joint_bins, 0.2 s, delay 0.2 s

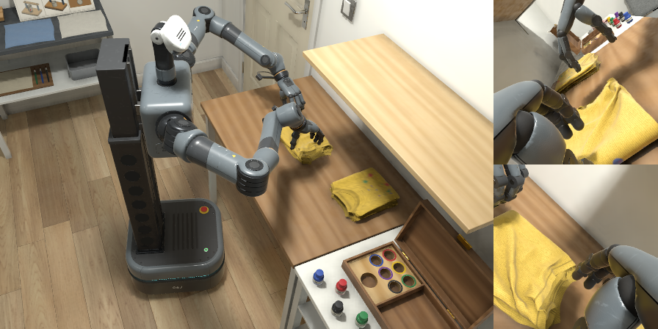R joints 75 65 -77 125 55 -59 61, 552 -51 116, -1 0 -100, 90 43 -1, 86, tips 17 -5 123, 28 98 125, 6 98 125, -17 98 121. L joints 58 89 -65 120 123 -27 -39, 541 172 93, 15 -27 -95, -45 84 -31, 36, tips 17 -20 124, 26 -73 125, 6 -73 125, -15 -74 121. Torso joints 511. Base. Camera 165 -1277 1300, 9 68 -72, 99 -10 3

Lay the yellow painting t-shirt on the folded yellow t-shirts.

128 128 128 128 128 128 128 228 128 128 128 128 128 128 128 128 128 128 128 128 128 126 126 127 125 130 129 102 128 128 128 128 128 128 128 128 128 128 128 128 128 128 128 128
